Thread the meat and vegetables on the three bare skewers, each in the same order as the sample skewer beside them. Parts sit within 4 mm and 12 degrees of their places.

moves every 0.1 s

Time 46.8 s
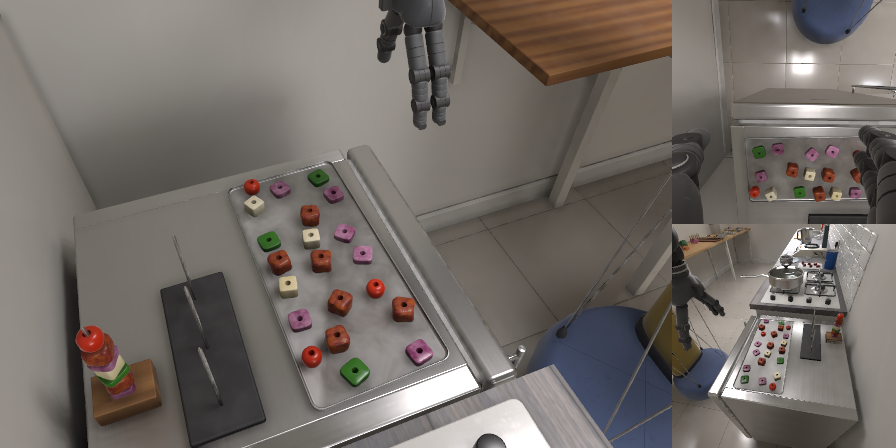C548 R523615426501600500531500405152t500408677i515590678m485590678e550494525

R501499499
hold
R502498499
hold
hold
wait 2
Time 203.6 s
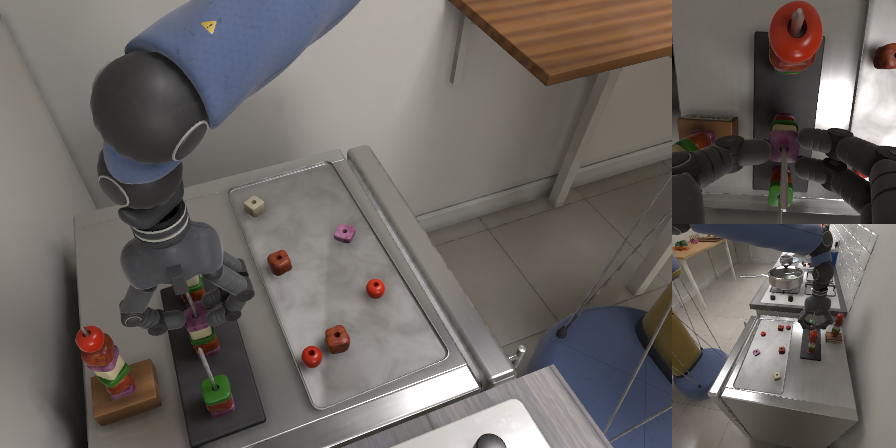C548 R449649341500600500593500536023t500476658i515522660m485521660e532534410

hold
hold
R503499500
hold
R503500501
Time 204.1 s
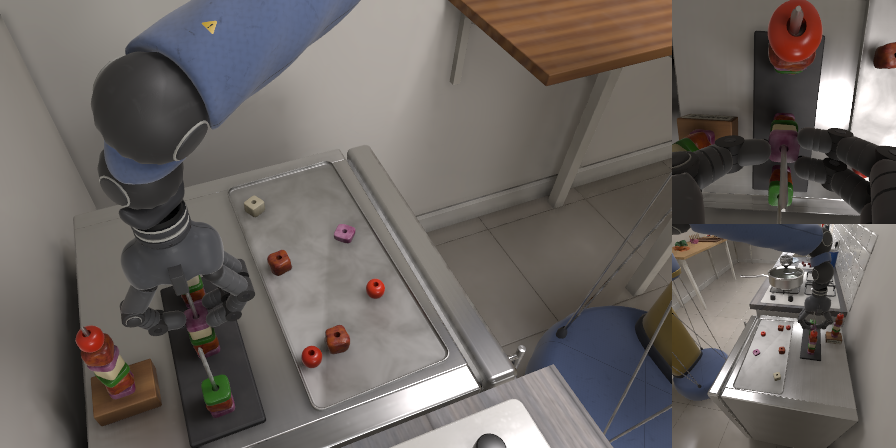C548 R450650341500600500593500536023t500476658i515522660m485521660e532533410

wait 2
Ri500497499m500498500
Rt500501500i500499500m500499500
Rt500499500i500501500m500501500
R503498500t500497500i500502500m500502500
R503490502t500496500i500504500m500504500
R502482505t500495500i500505500m500505500
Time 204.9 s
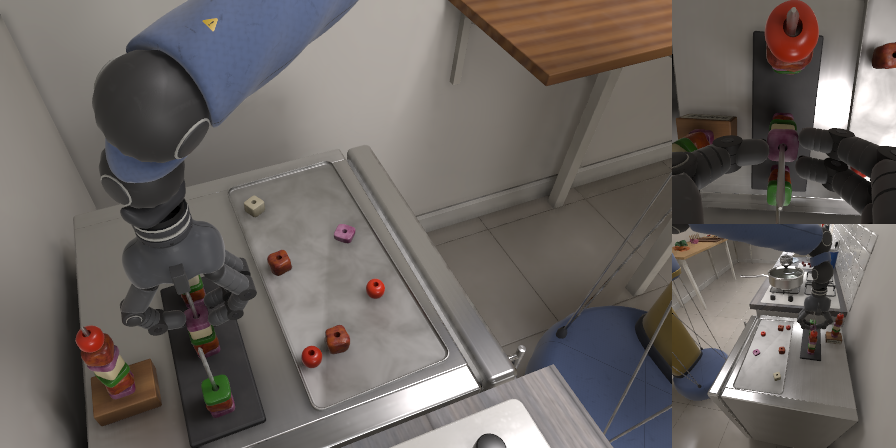C548 R450648342500600500593500536027t500474658i515523660m485523660e532532412

R503482515t500494500i500507500m500507500
R507488525m500506500
R518493528
R530496527e490488546
R535502524500498499500e493491542
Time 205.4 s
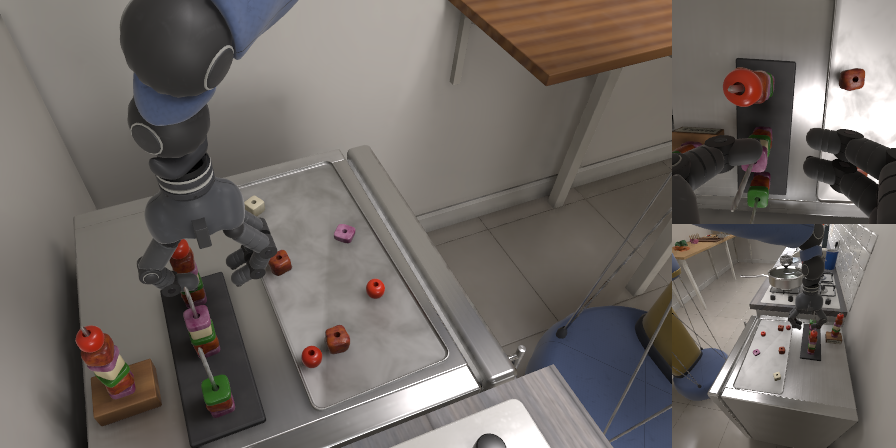C548 R457643354499600500593501536040t500468658i515530660m485530660e527523434

R533507524500496499500
R527514528500495499500
R521518534500495499500
R516522535500496499500
R512521533500496499500
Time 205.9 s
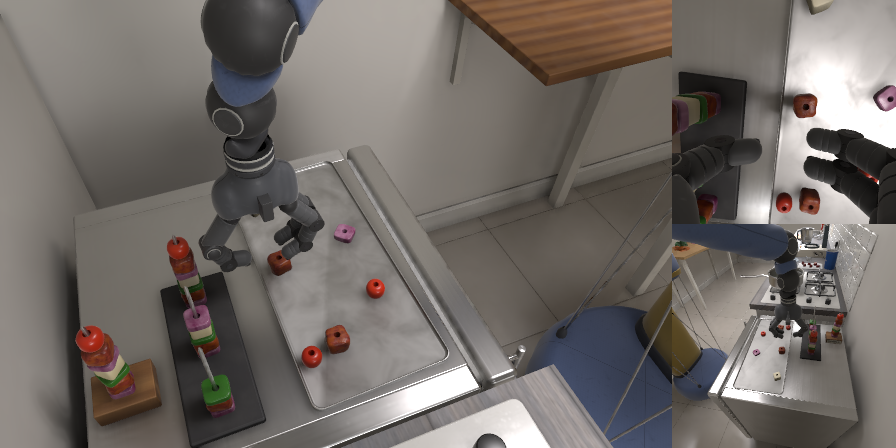C548 R471652370500600500590500544040t500468658i515530660m485530660e525523457

R508515525
R505509516500499500500
R504504507
R502501502
hold
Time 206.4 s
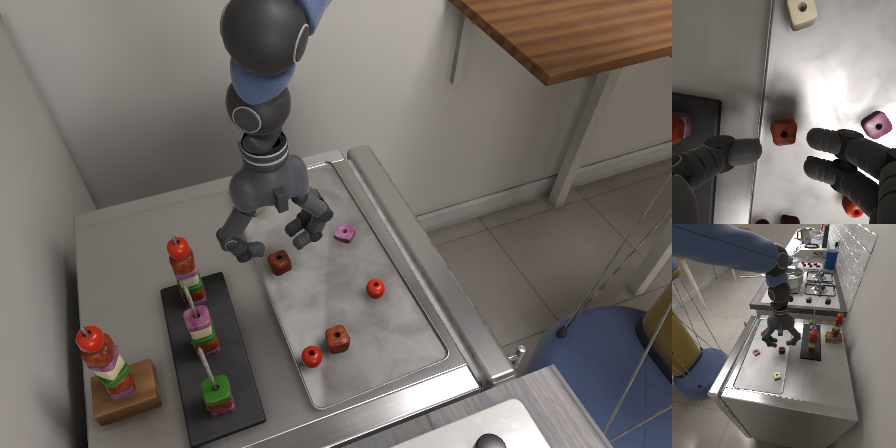C548 R473657379500600499589500546040t500468658i515530660m485530660e525526464

hold
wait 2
R501498500
hold
R500498499
hold
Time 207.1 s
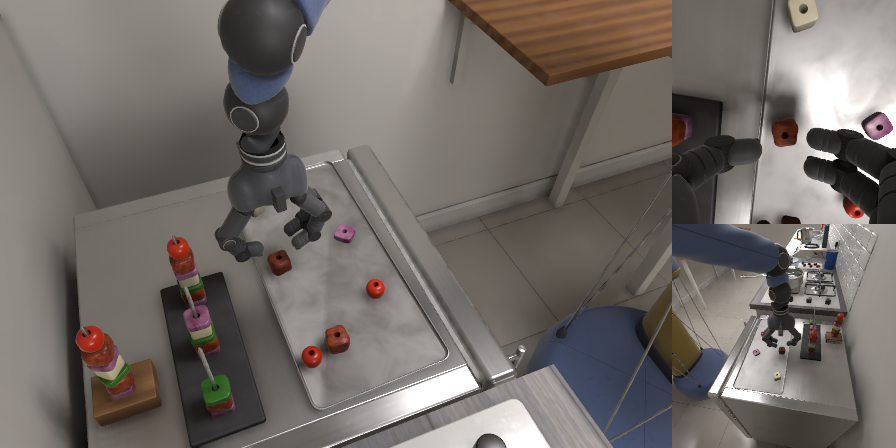C548 R472657379500600500589500546040t500468658i515530660m485530660e525526464

hold
hold
R502510500
R502521500
R502523500
R501518499e499512494
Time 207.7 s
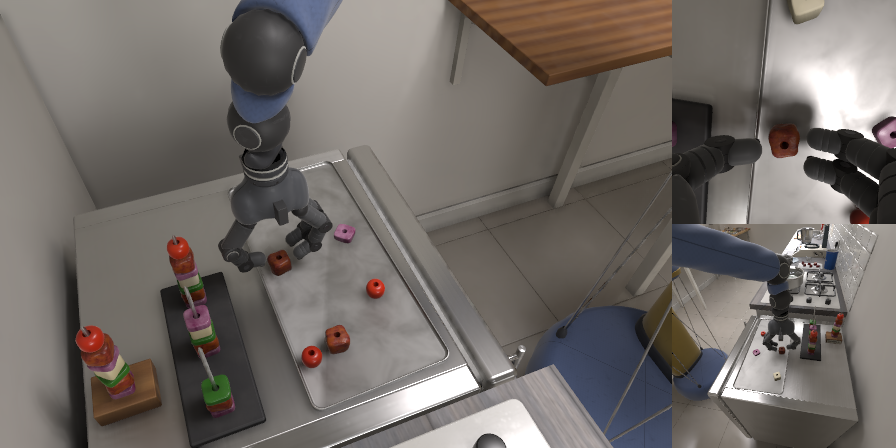C548 R473665379500600500589500546040t500468658i515530660m485530660e524530463

R501513499
R502507499
R502502499
hold
hold
Rt500507500i500496500m500496500
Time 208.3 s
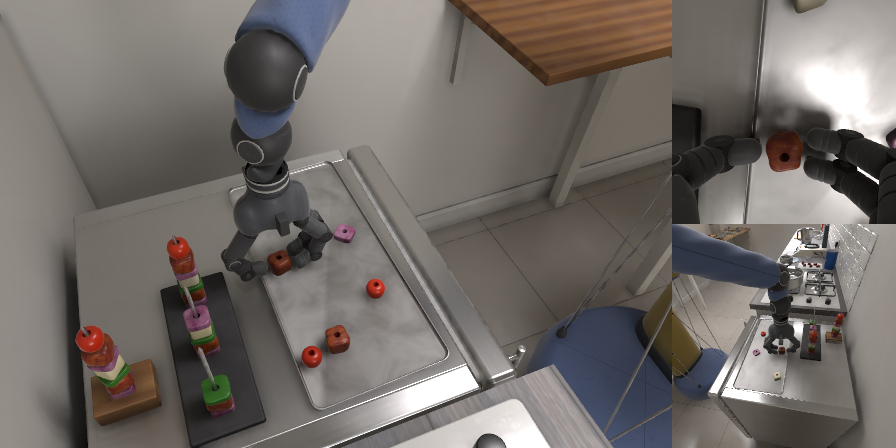C548 R473669379500600500589500546040t500468658i515530660m485530660e524533462

Ri500495500m500495500
Ri500495500
Rt500503500i500495500m500495500
Rt500498500i500495500m500495500
Rt500497500i500499500m500500501
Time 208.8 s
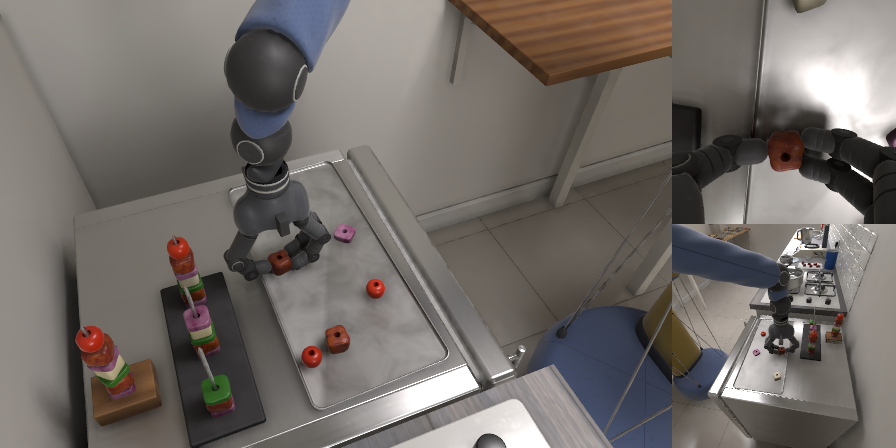C548 R473669379500600500589500546028t500474659i515525660m485525660e524532462

Rt500500499i500499499m500500499
Rt500503498m500500499
Ri500498499m500498499
Rt500504499i500496499m500497499
Rt500503500
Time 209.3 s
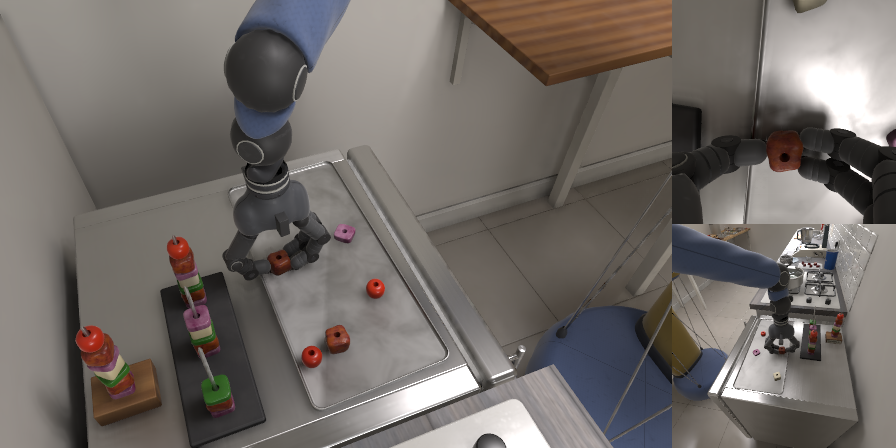C548 R473669379500600500589500546028t500474657i515524660m485524660e524533462

Rm500497499
hold
R501496500t500503499m500497499
R501485499
R500473496
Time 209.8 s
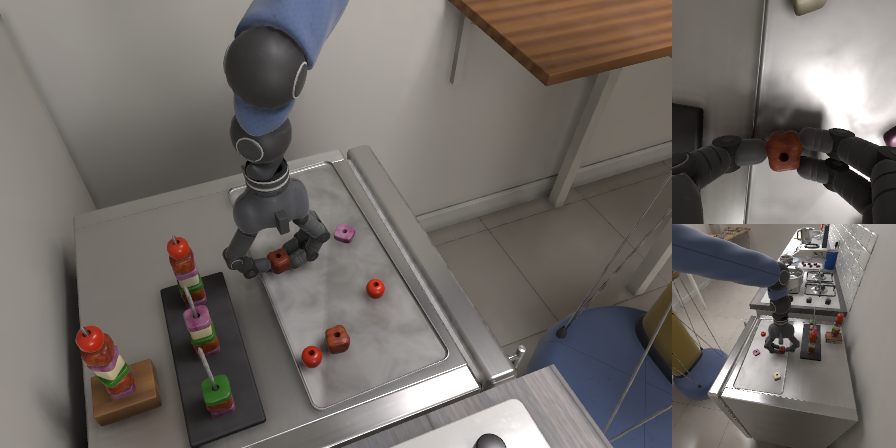C548 R472667379500600499589500546027t500474658i515523660m485523659e524531462

R495462489500501500500
R491457481501502500500
R486457473501503500500
R484461468500504500500
R482462465500504500500e504488456
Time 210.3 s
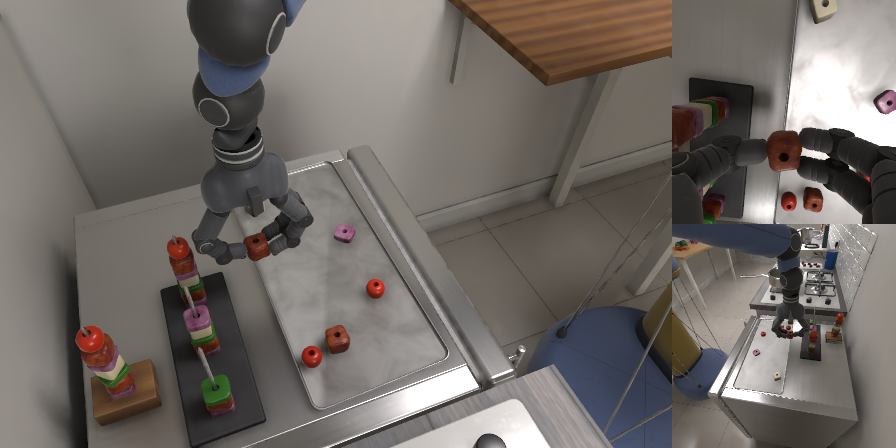C548 R466646367500600499591500542027t500474658i515523660m485523659e525521452

R481463465500504500500e506488452
R481464464500505500500
R481464465500505501500
R483466467501504501500
R485468469501503500500
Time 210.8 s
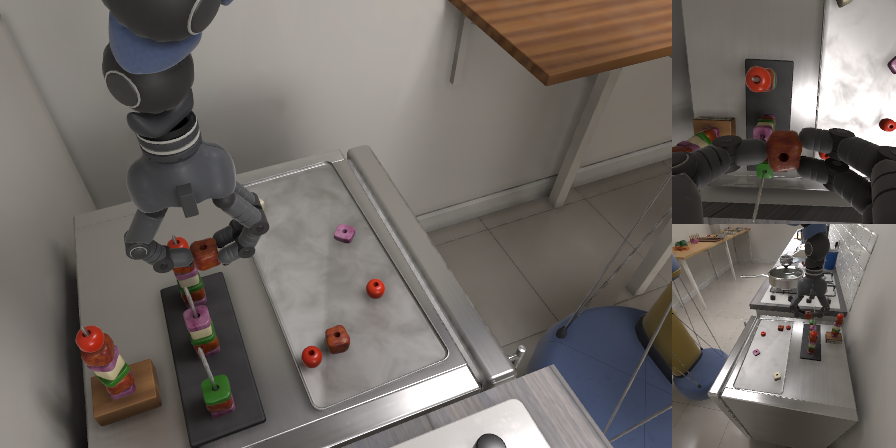C548 R454626348501600500594500534027t500474658i515523660m485523659e530515426

R489475474500502501500e515499448
R492483483e513497461
R496489493
hold
R502499500
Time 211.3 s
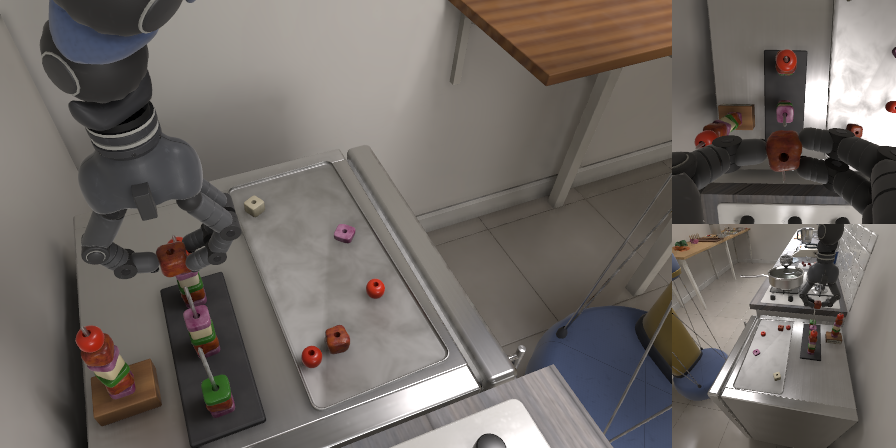C548 R449618340500600500595500532027t500474658i515523660m485523659e534512412

hold
R503502499
R503511501
R502520503
R501523503
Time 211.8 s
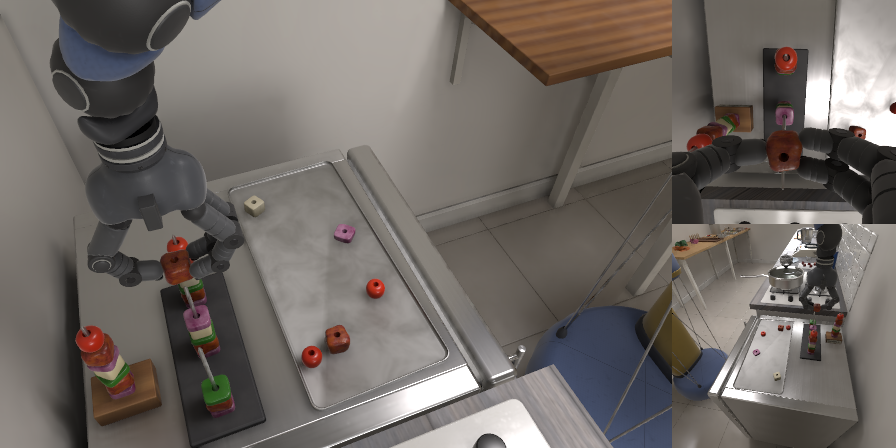C548 R450624341500600500595500533027t500474658i515523660m485523659e534515412

R501519502
R502514500
R503509500
R503506500
R502508500
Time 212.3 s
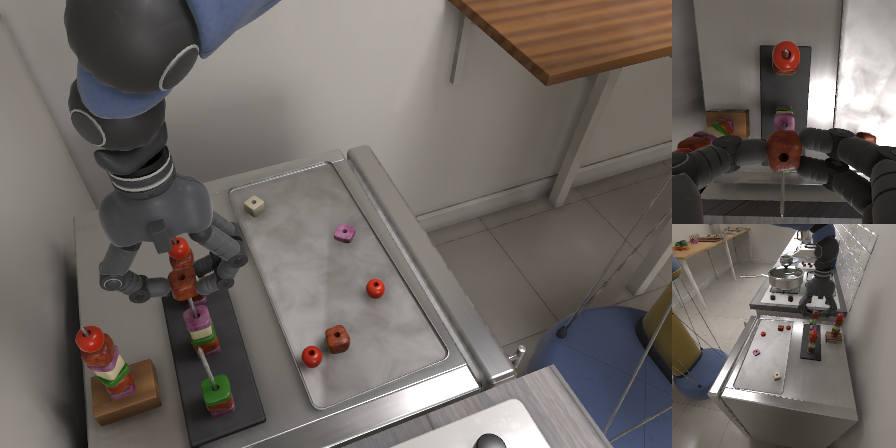C548 R450632341500600500595500532026t500474658i515523660m485523659e533520413

R502512500
R502517500
R502523500
R502525499
R502519499
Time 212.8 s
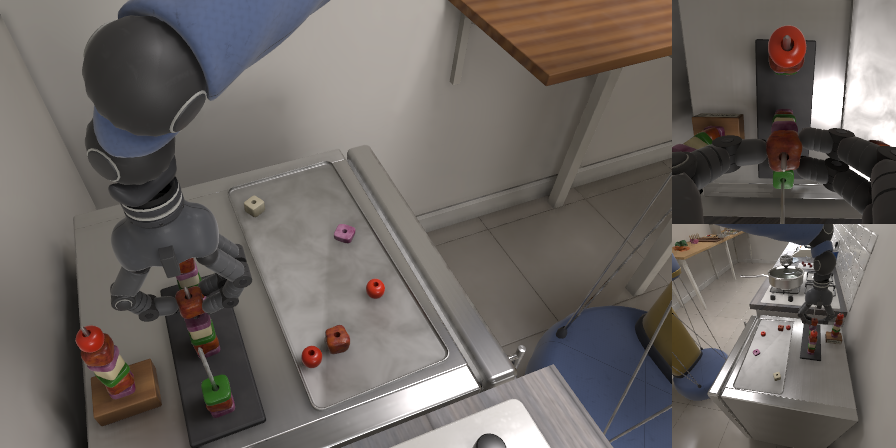C548 R449642341500600500595500532026t500474658i515523660m485523659e532527411

R502511500
R502504500
hold
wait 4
Rt500502500i500498500m500499500
R502500500t500499500i500499500m500499500
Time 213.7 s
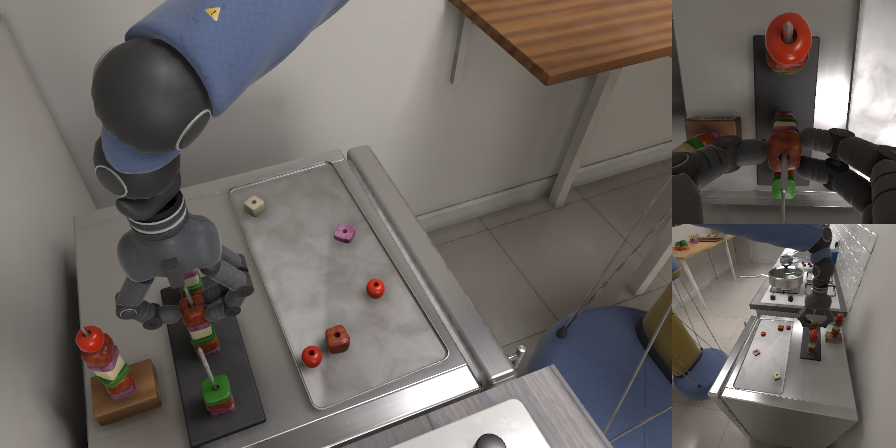C548 R449646341500600499595500532027t500474658i515523660m485523660e532530411

Rt500498500i500502500m500502500
R503497500t500497500i500503500m500503500
R502487500t500496500i500504500m500505500
R502475501t500496500i500506500m500505500
R503467505m500504500
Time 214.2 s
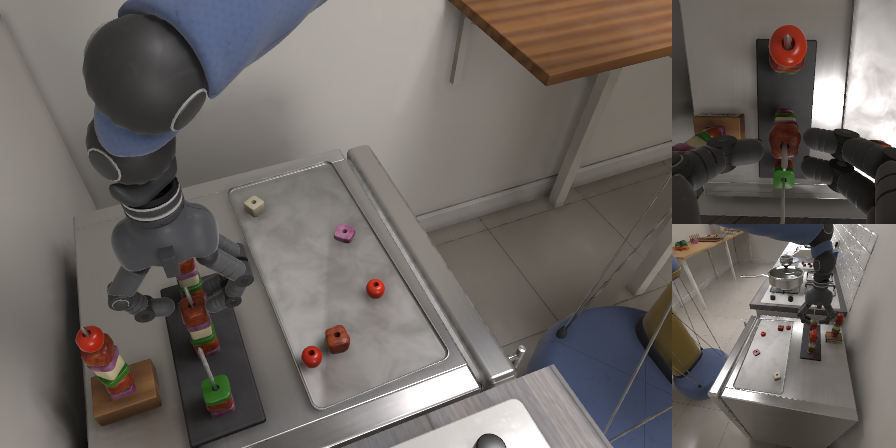C548 R449641341500600499595501533035t500470658i515527660m485527660e532526412

R504466512
R505472522
R506478531500499499500
R506486540500496499500
R507492547501492499500
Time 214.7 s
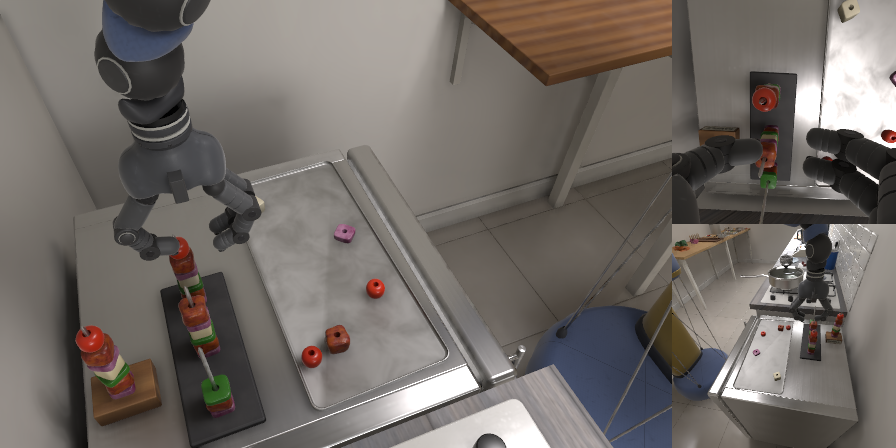C548 R451628355499600499594501535039t500468658i515530660m485530660e529514431

R508497549501490499500e496488546
R508502548500489500500e497490545
R507508548500488500500
R507514547500488499500
R507520543500488499500
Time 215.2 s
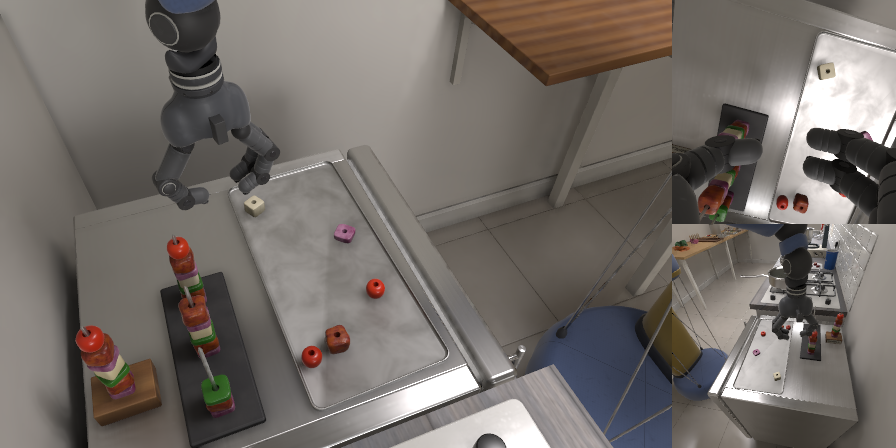C548 R455633385500600499583501556039t500468658i515530660m485530660e527508459

R506525540500488500500
R506530538501489500500e497525531
R506533536501489500500
R506533533500490500500
R505529529500492500500
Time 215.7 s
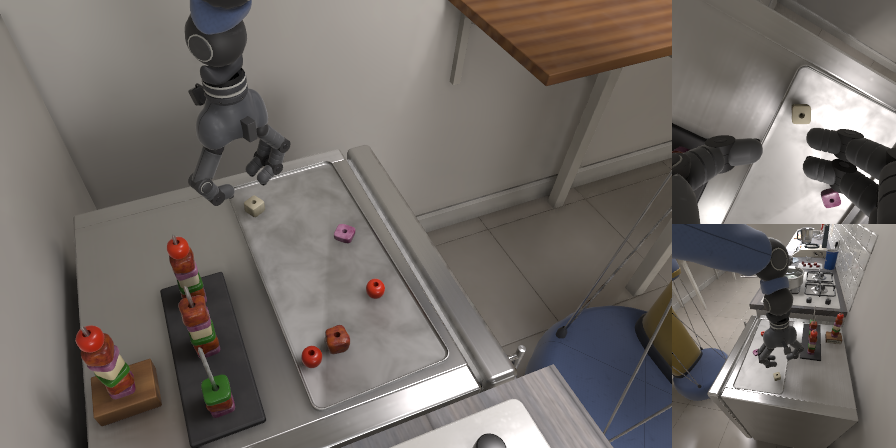C548 R458649404500600500570500571039t500468658i515530660m485530660e527516477

R505523522500495500500e499523516
R503515515500498500500e499525514
R502507507
hold
R502498499
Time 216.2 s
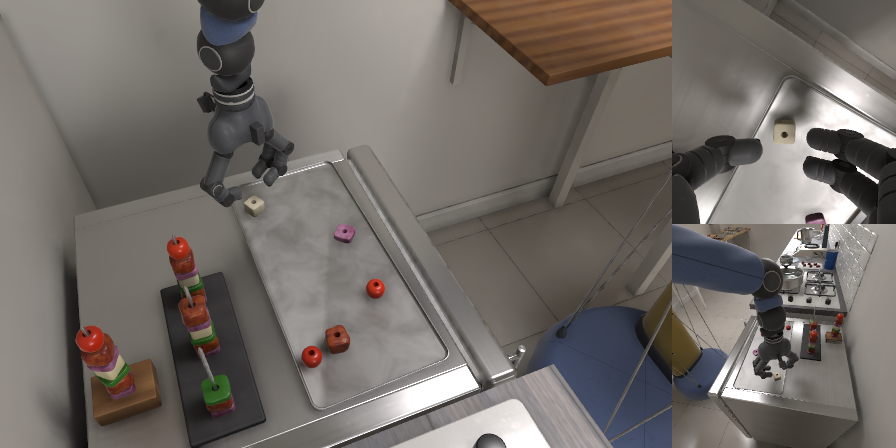C548 R459657411500600500567500575039t500468658i515530660m485530660e527523484

hold
R502500500t500503500
R501510499t500505499i500498499m500499500
R501520499t500502500i500497499m500498500
R501522499t500502500i500498500m500499500
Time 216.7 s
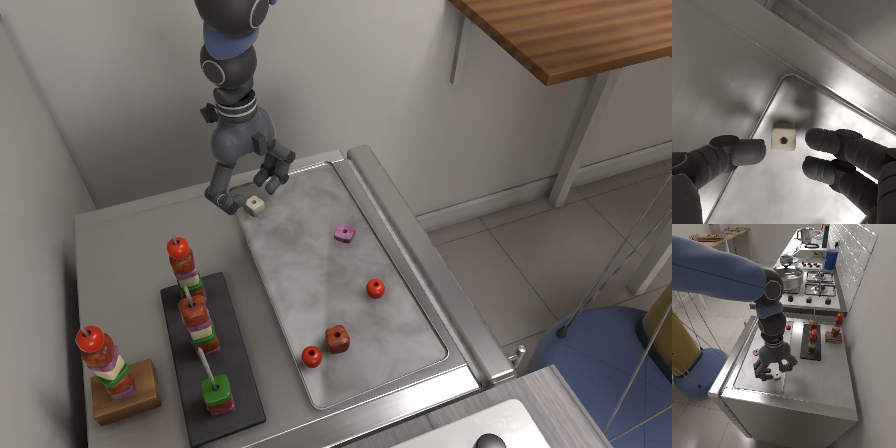C548 R459664411501600500567500575034t500471658i515529660m485529660e527527483

R501518499t500502499i500498499m500498499
R501512499t500503499
R501507500i500498499
R502502500t500498501i500500501m500500501
R502500499
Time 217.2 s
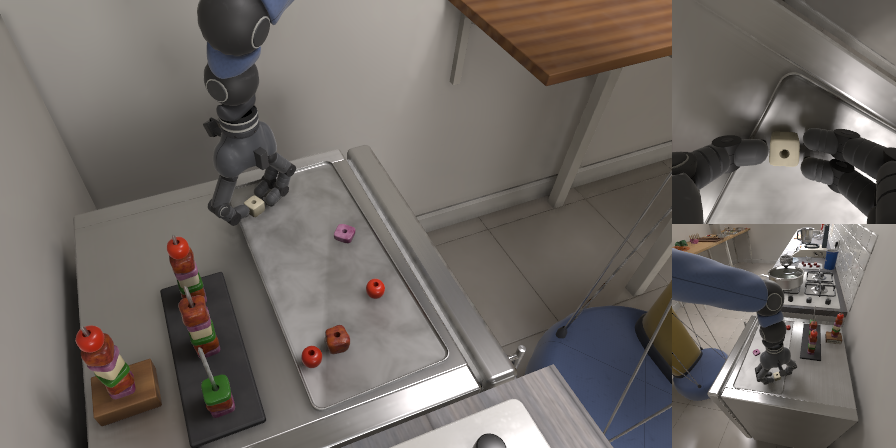C548 R459669411500600500567500575032t500473658i515527659m485528659e526531481

hold
hold
Rt500504500i500496500m500496500
Rt500505500i500495500m500495500
Ri500495500m500495500
Ri500495500m500495500
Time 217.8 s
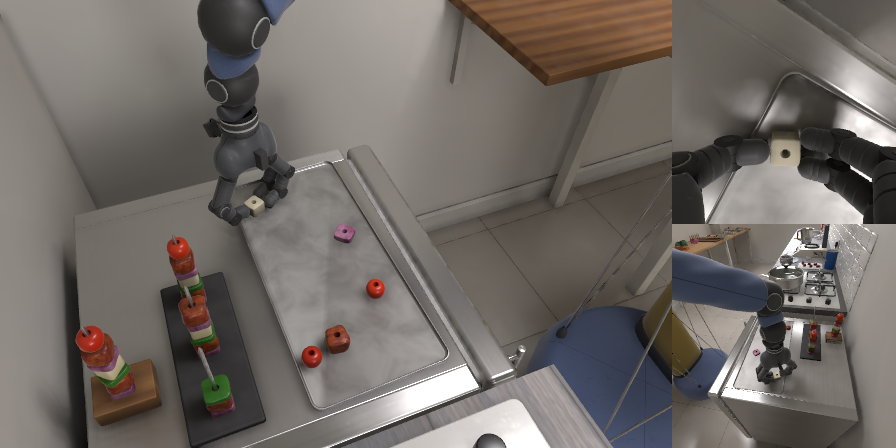C548 R459669411500600500567500575025t500476658i515524660m485524660e526531481

Rt500502500i500495500m500495500
Rt500498500i500499500m500499500
Rt500500499m500500499
Rt500502498i500499498m500499498
Rm500499499
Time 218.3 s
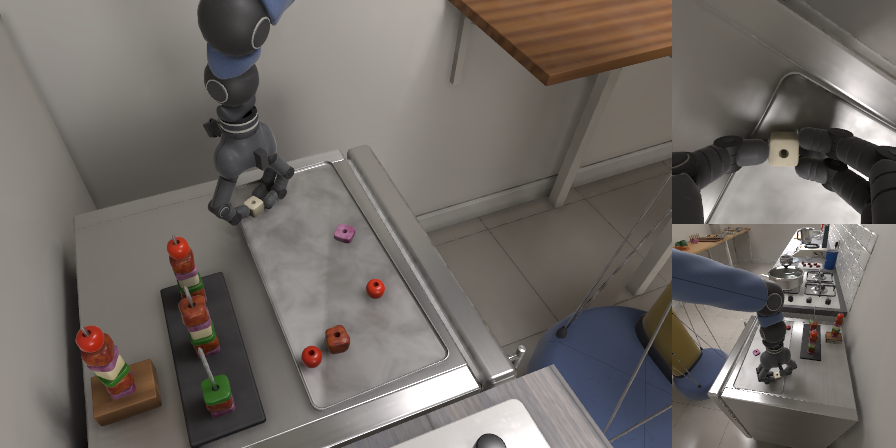C548 R459669411500600500567500575024t500475658i515522660m485522659e526531481

Rt500504499i500497499m500497499
Rt500503500m500497500
hold
Ri500497499
R501496500t500503499m500497499
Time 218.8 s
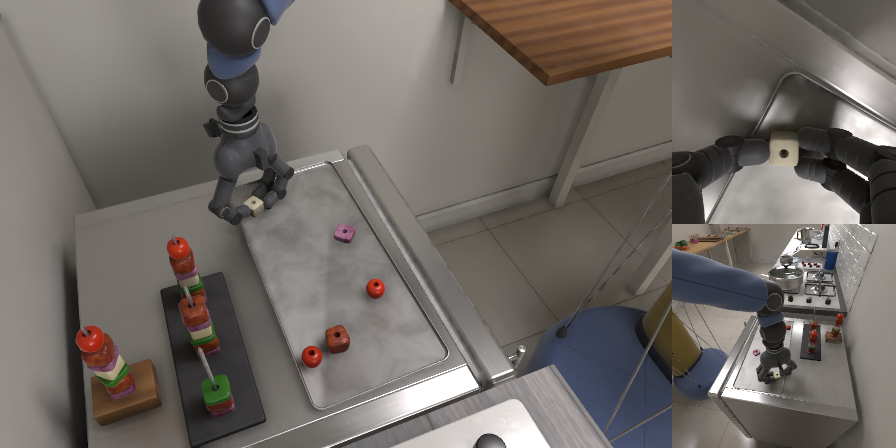C548 R459669411500600500567500575022t500476658i515521660m485521660e526531481

R501486499i500497499
R502475496
R502467488
R501464478500501500500
R501466467500504500500
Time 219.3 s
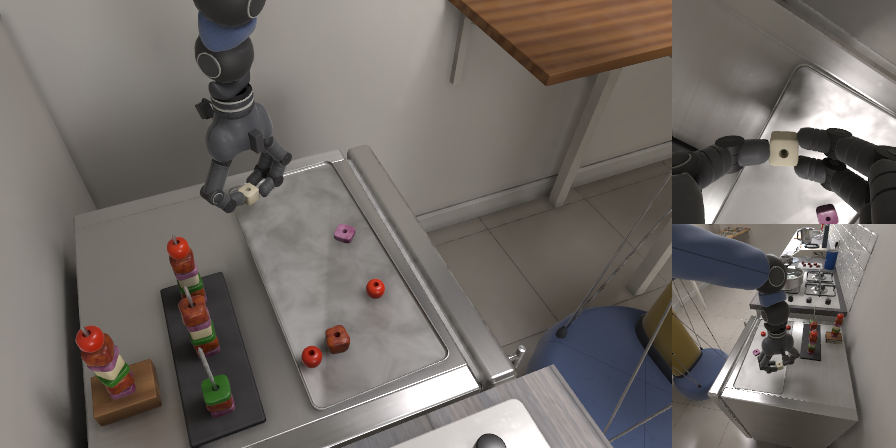C548 R459656406500600499567501574022t500476658i515521660m485521660e526524480

R501469460500506500500
R502472456501507500500
R501474454501508500500e498492458
R501475454500508500500
R502475455500508500500
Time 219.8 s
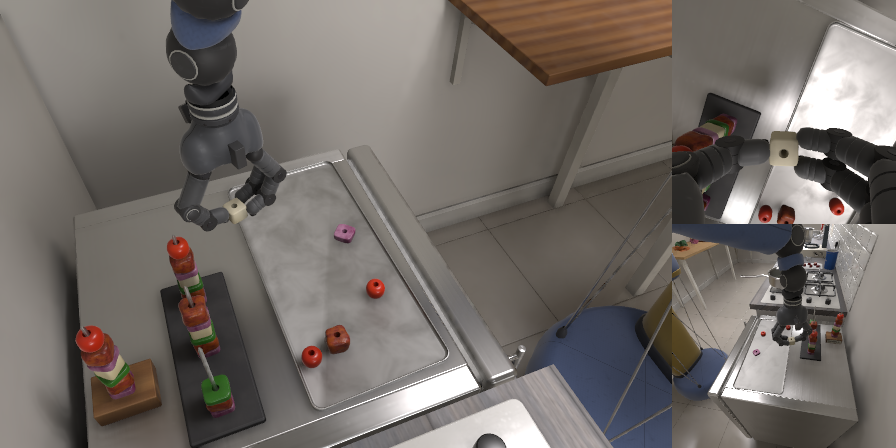C548 R458640380500600500578500563022t500476658i515521660m485521660e525518462

R502475456500508500500
R501475455500508500500
R501476455500508500500e505495453
R502476454500508500500e508489447
R502477453500508501500e510490446
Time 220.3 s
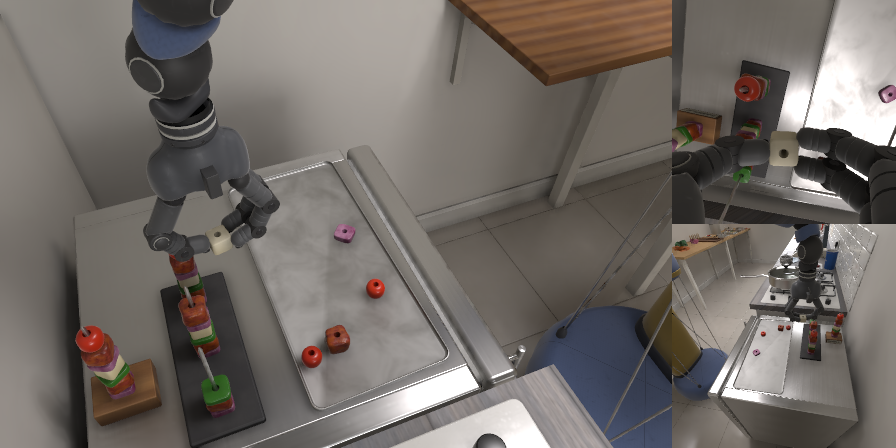C548 R458628354501600500586500550022t500476658i515521660m485521660e528514438

R502479452500508501500
R502484452500509500500
R501488452500508500500e517510436
R501492453500506501500e521509434
R502493455500505501500e524514436
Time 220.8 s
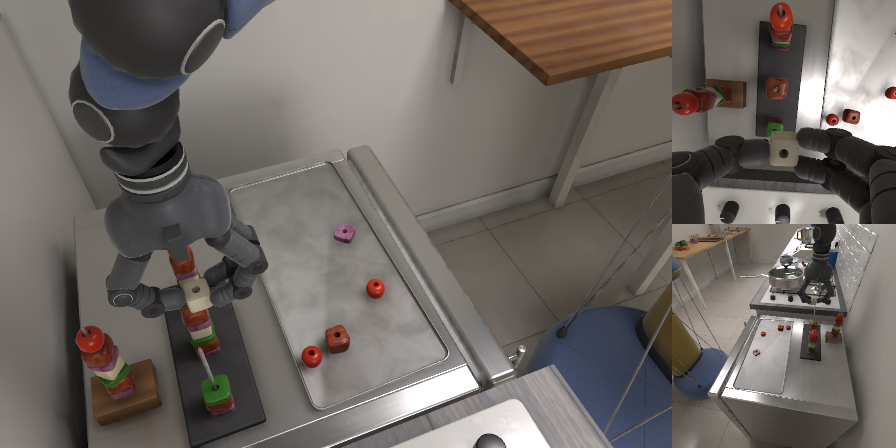C548 R458621328501600500593499537022t500476658i515521660m485521660e536514407

R503496465500503501500
R502498477
R501498490
R502499497
hold
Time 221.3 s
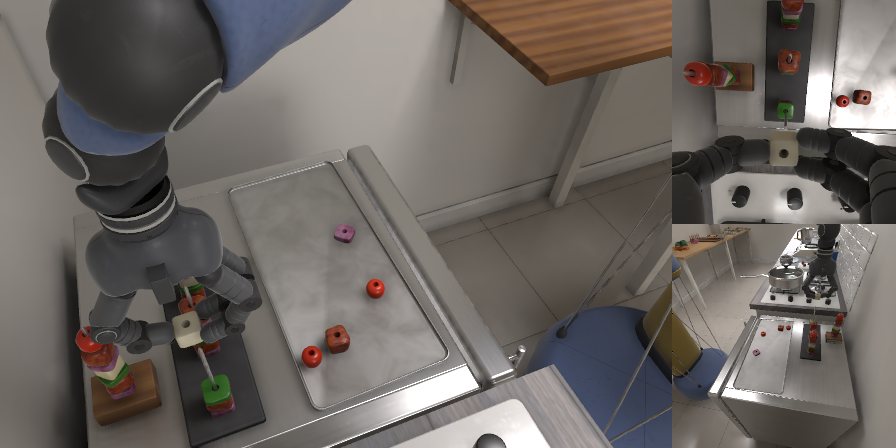C548 R457620319500600500593500536022t500476658i515521660m485521660e542518391

hold
R504511503
R504522505
R503523505
R502515502
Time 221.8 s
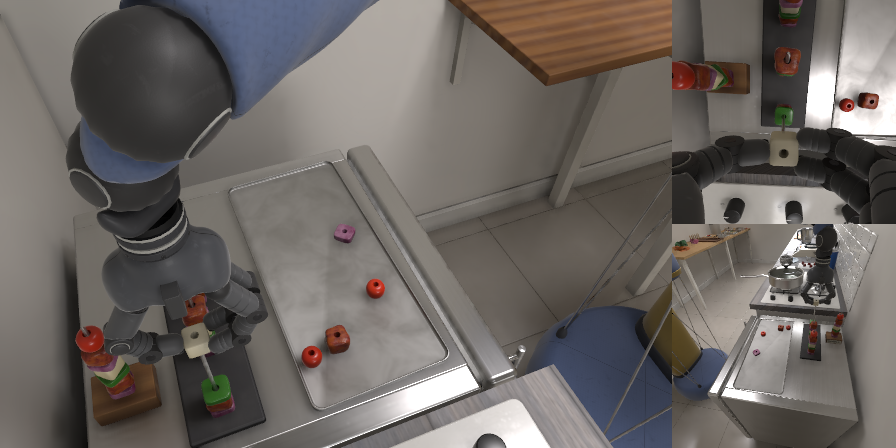C548 R458629320500600500593500536022t500476658i515521660m485521660e541522393

R503511500
R503510500
R503510501
R503514501
R502523500
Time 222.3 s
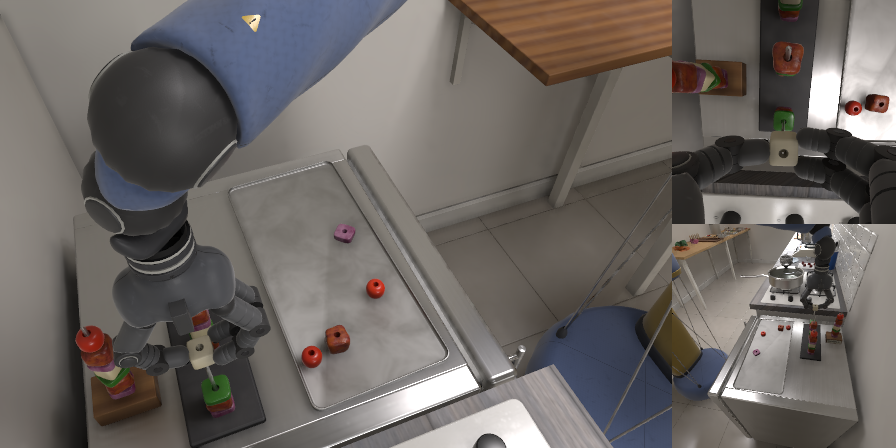C548 R458636320500600500593500536022t500476658i515521660m485521660e540526393

R502533500
R503537500
R503534500
R502524500
R503515501
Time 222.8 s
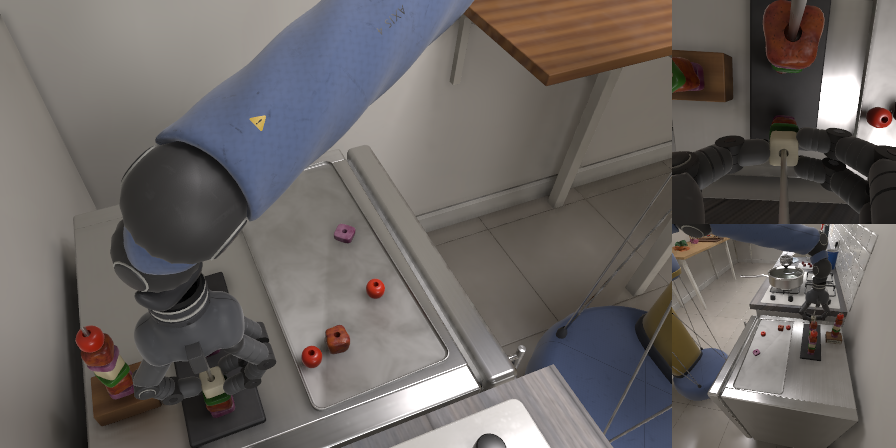C548 R458653320501600500593500536022t500476658i515521660m485521660e541539390

R503505501
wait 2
R503500501t500502500i500499500m500498500
Rt500500499i500499500m500499500
Rt500498500i500502500m500502500
R503497500t500497500i500503500m500503500
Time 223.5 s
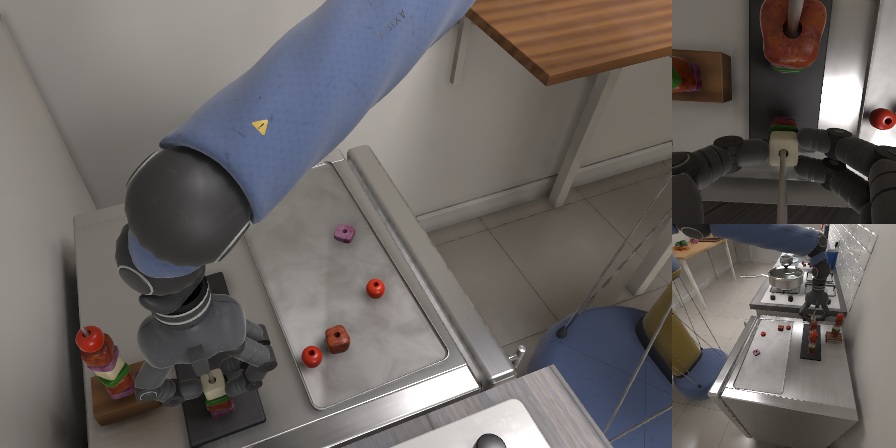C548 R458655320500600500593500536024t500475658i515522660m485522660e541540391

R502486501t500496500i500504500m500504500
R502474503
R500472512t500499500i500503500m500503500
R499477521
R507486526
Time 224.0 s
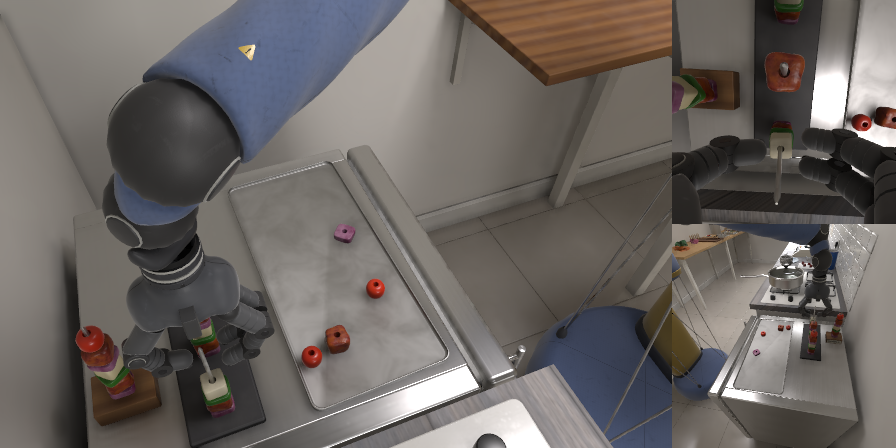C548 R457644325499600500593501536031t500472658i515526660m485526660e537530398

R520493526500502499500
R527498520500509499500
R530501513500516500500
R527504507500523500500t500500501
R523506505500529499500
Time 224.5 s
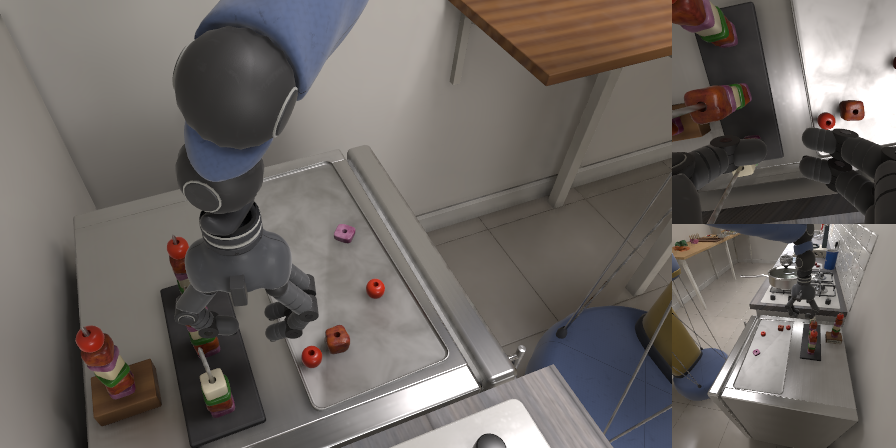C548 R471644334499600499600501507031t500472658i515526660m485526660e529525422

R520509505500531499500e496514510
R518510504500531499500e498506506
R518510504500531499500e498508506
R519511503500531499500e497516508
R517512503500531500500e498511506
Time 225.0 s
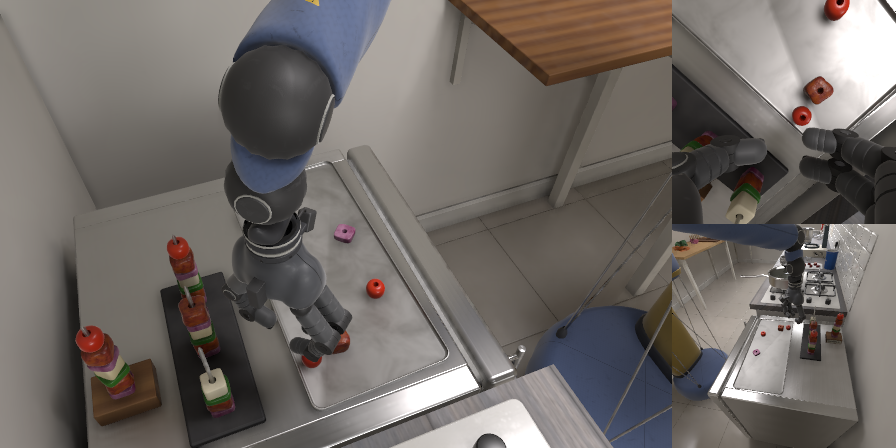C548 R480651337500600500586500449031t500472659i515526660m485526660e527530430

R517513503500530500500e499508503
R516512502500524500500e499510503
R515512502500516500500
R510507501500508499500
R504501501
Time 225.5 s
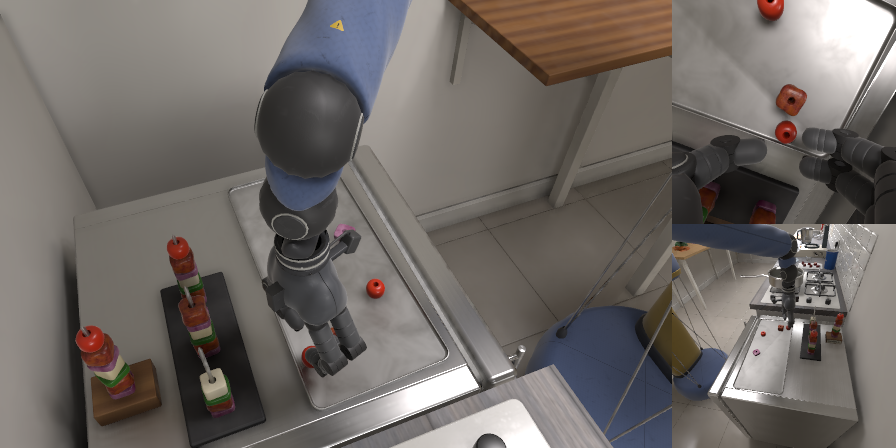C548 R487657338500600500565500424031t500472659i515526660m485526660e526534433

R502499500500500500500
hold
R501500499
R501510499
R501521499
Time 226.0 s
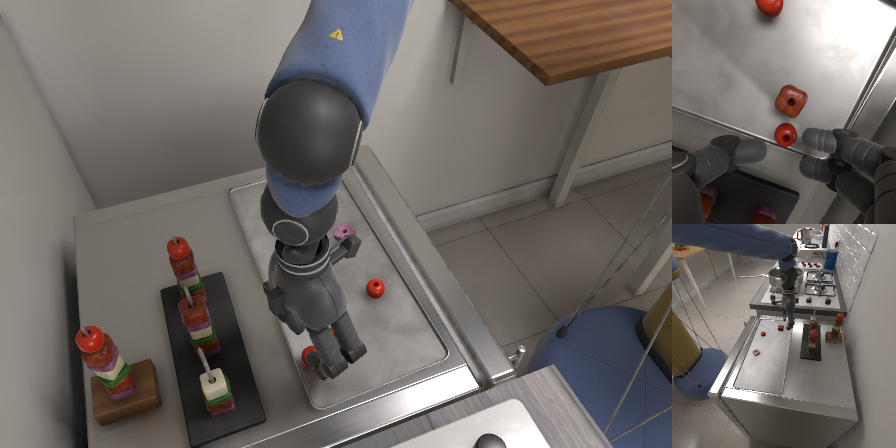C548 R487659338500600500565500424031t500472659i515526660m485526660e526535432

R501524500
R501520500
R501514499
R501508499
R502503500
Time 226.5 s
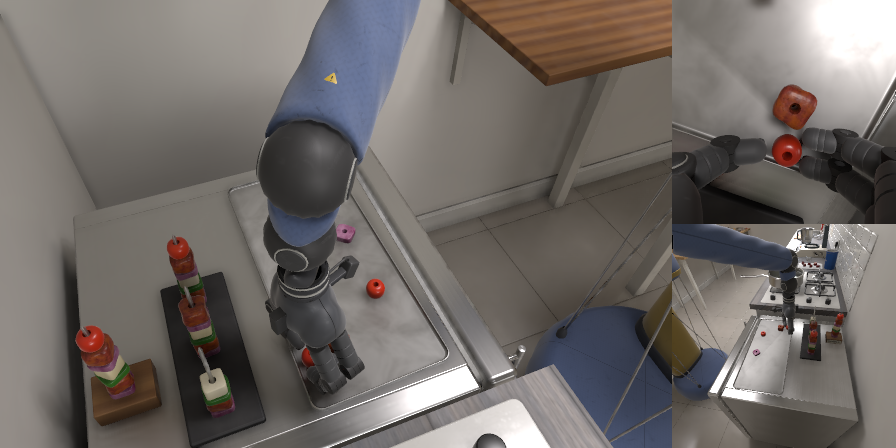C548 R487670338500600500565500424031t500472659i515526660m485526660e527542431

R502500500
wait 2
Rt500505500i500495500m500495500
hold
Rt500505500i500495500m500495500
Rt500503500i500495500m500495500
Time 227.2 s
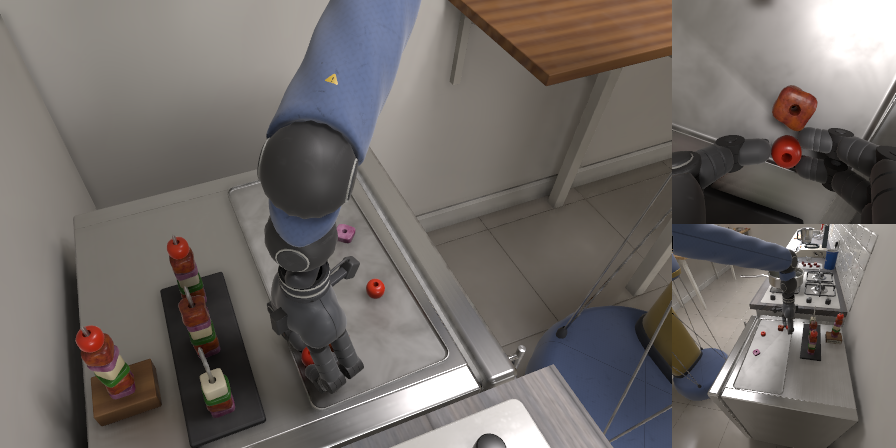C548 R487670338500600500566500424023t500477659i515522660m485522660e526542431

Rt500498500i500495500m500499500
Ri500495500
Rt500501498i500500499m500499499
Rt500504498i500500499m500497499
Rt500503499i500502499m500498499
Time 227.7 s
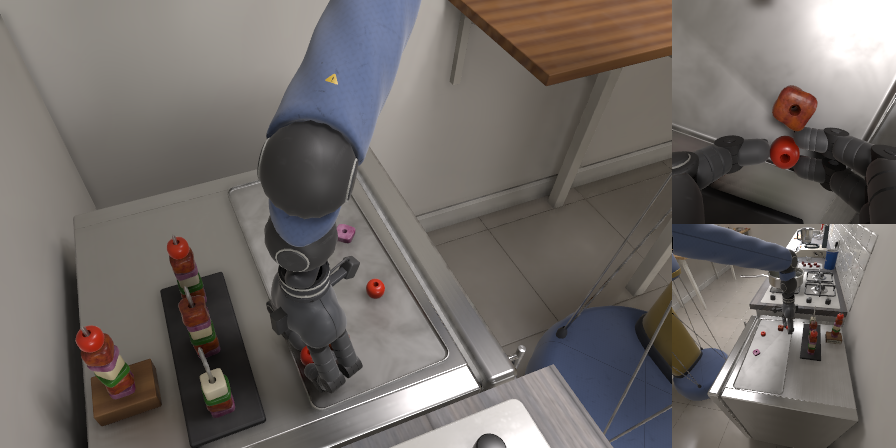C548 R487670338500600500565500424021t500476658i515519660m485521660e526542431

Ri500499500
Rt500502500m500497500
Rm500497499
Rt500502499i500498499
R501492499t500503499m500497499
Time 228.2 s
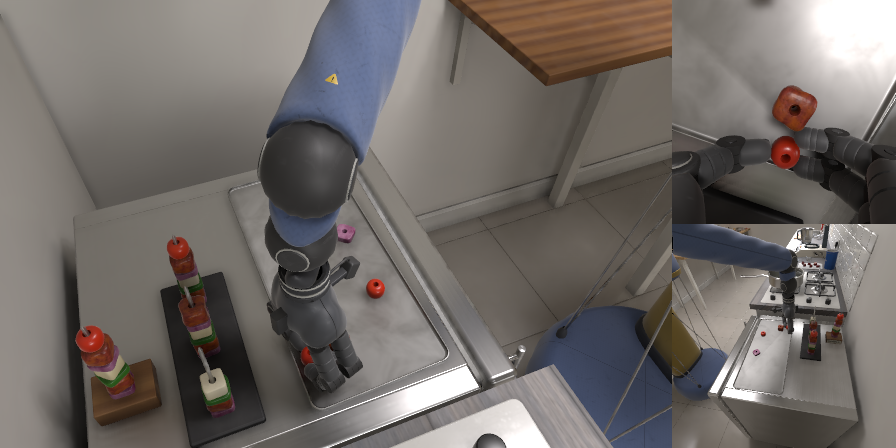C548 R487670338500600500566500424020t500477659i515519660m485520660e526542431

R500481499i500498499
R496469500500498500500i500498499
R490459501500495500500e501473497
R484454501500490500500e502471494
R479455500501484500500t500503499m500496498e504473489
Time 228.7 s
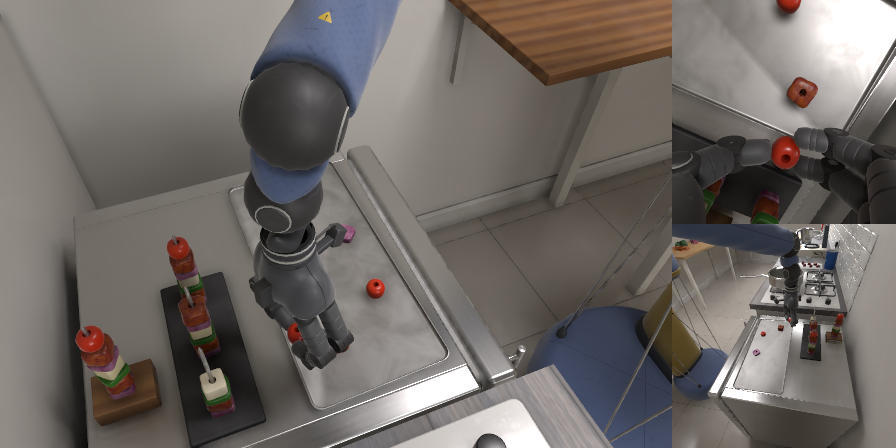C548 R482653338500600499572500430019t500477659i515518660m485520660e526530432

R475457501501480500500i500497499e505475486
R472458501500479500500e506475484
R470460501500479500500
R468462502500479500500
R466467502501480500500
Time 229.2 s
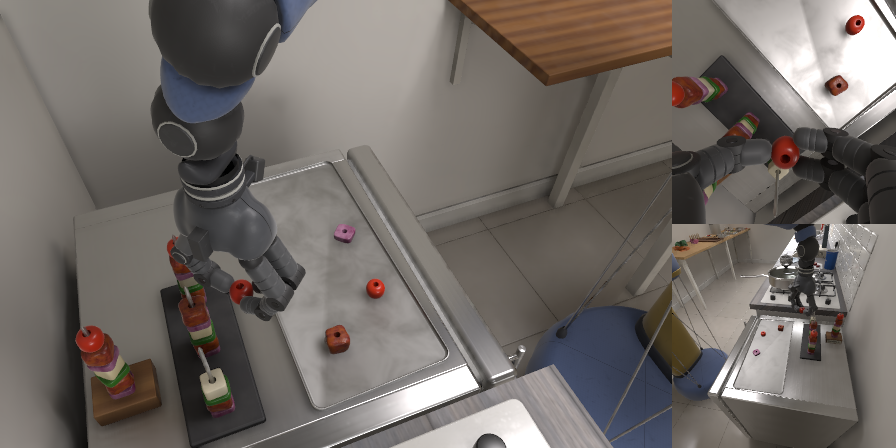C548 R465631339501600499593499464018t500478659i515518660m485519660e530516425

R464475502501482501500
R468484501500487501500
R475492502500493501500
R485497501
R495498500
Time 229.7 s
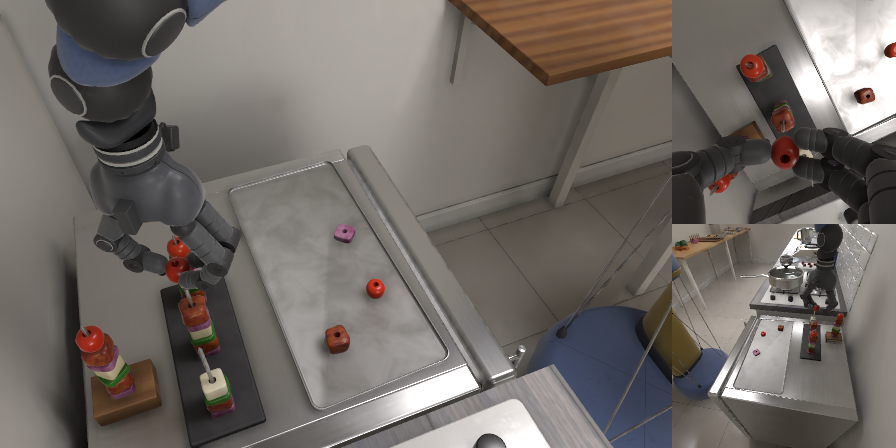C548 R449623341501600499599499484018t500478659i515518660m485519660e534516410

hold
hold
hold
hold
R503500500
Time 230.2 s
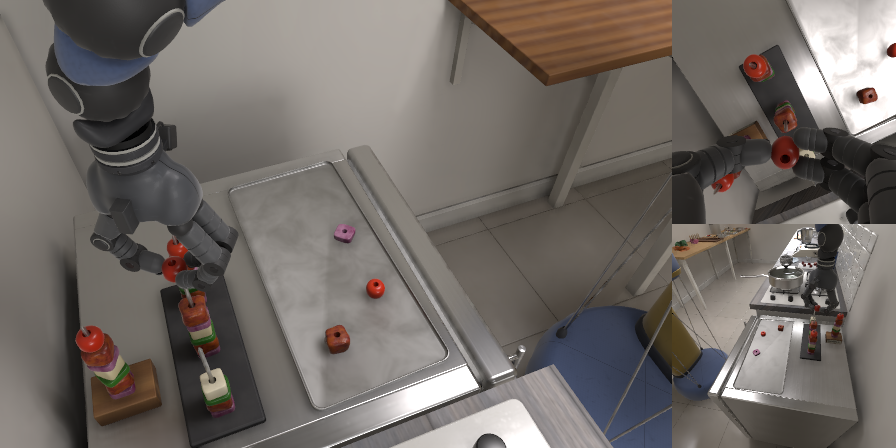C548 R449623341500600500599500484018t500478659i515518660m485519660e534516410

hold
R503499500
hold
hold
R503509503
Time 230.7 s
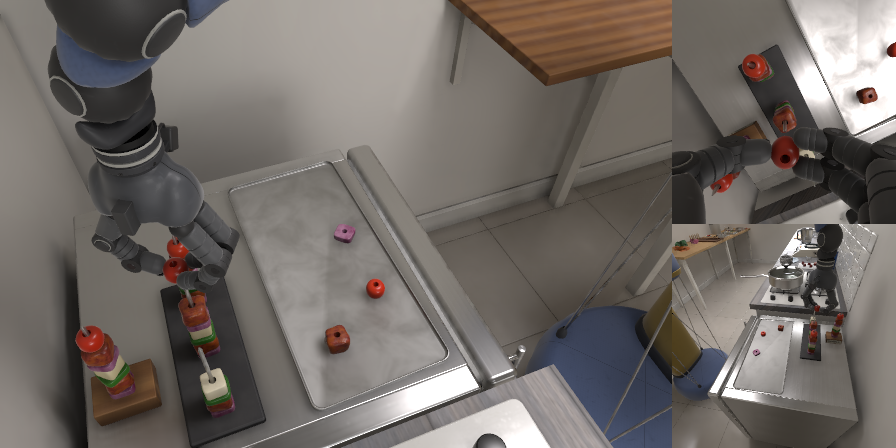C548 R449624341500600500599500484018t500478659i515518660m485519660e534516411

R504518505
R503518504
R502512501
R502509500
R503509500
